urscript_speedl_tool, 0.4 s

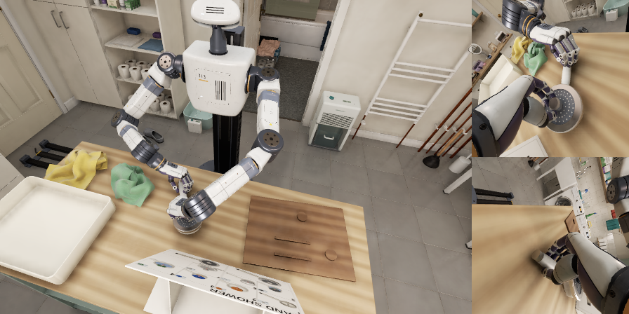R -191 828 587, 16 91 -40, 98 -10 16, 22, tips 15 27 124, 21 63 125, 5 65 125, -12 63 122, -27 61 109. L -151 786 438, -1 100 -1, 78 0 -62, 17, tips 11 -29 124, 24 -67 125, 5 -55 123, -10 -43 56, -22 -42 51. Base. Camera 845, 3 73 69, 100 -4 0

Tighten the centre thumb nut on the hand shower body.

speedl(in_tool([0.000, 0.000, 0.000, 0.00, 0.00, 0.00]), a=5) # right
rq_move(237) # right
set_thumb([0.000, 0.000, 0.000]) # right
set_index([0.000, 0.000, 0.000]) # right
set_middle([0.000, 0.000, 0.000]) # right
set_ring([0.000, 0.000, 0.000]) # right
set_little([0.000, 0.000, 0.000]) # right
speedl(in_tool([-0.002, 0.001, 0.000, -0.01, 0.00, -1.57]), a=5) # left
rq_move(140) # left
set_thumb([0.010, 0.030, 0.002]) # left
set_index([0.000, -0.015, 0.000]) # left
set_middle([0.002, -0.055, 0.005]) # left
set_ring([0.000, 0.006, 0.015]) # left
set_little([0.000, 0.005, 0.011]) # left
set_base([0.000, 0.000, 0.000])
